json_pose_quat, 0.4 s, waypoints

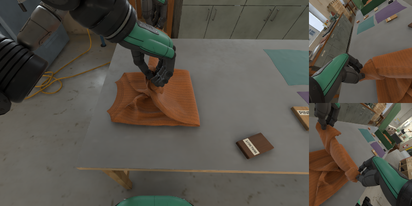R 414 6 1014, 0 0 -100, 40 -92 0, 0, tips 17 44 123, 21 61 125, 3 47 125, -13 49 122, -28 51 109. L 642 0 1016, -1 0 -100, -38 92 0, 2, tips 14 -39 125, 21 -57 125, 4 -55 126, -13 -50 122, -28 -51 110. Base. Head 0 42. Camera 161 0 1237, 61 0 -79, 0 -100 0
{"right": {"position": [0.414, 0.006, 1.014], "rotation": [0.001, 0.979, 0.202, 0.000], "gripper": 0.000, "thumb": [0.017, 0.044, 0.123], "index": [0.021, 0.061, 0.125], "middle": [0.003, 0.047, 0.125], "ring": [-0.013, 0.049, 0.122], "little": [-0.028, 0.051, 0.109]}, "left": {"position": [0.642, 0.000, 1.016], "rotation": [0.003, 0.196, -0.981, 0.000], "gripper": 0.002, "thumb": [0.014, -0.039, 0.125], "index": [0.021, -0.057, 0.125], "middle": [0.004, -0.055, 0.126], "ring": [-0.013, -0.050, 0.122], "little": [-0.028, -0.051, 0.110]}, "base": [0.000, 0.000, 0.000], "head": [-0.001, 0.731]}

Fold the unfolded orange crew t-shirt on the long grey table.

{"right": {"position": [0.414, -0.043, 1.037], "rotation": [0.002, 0.979, 0.202, -0.002], "thumb": [0.017, 0.059, 0.116], "index": [0.021, 0.052, 0.122], "middle": [0.004, 0.041, 0.122]}, "left": {"position": [0.642, -0.049, 1.038], "rotation": [0.000, 0.257, -0.966, -0.001], "gripper": 0.000, "thumb": [0.017, -0.063, 0.116], "index": [0.021, -0.046, 0.122], "middle": [0.005, -0.047, 0.123], "ring": [-0.013, -0.050, 0.121]}}
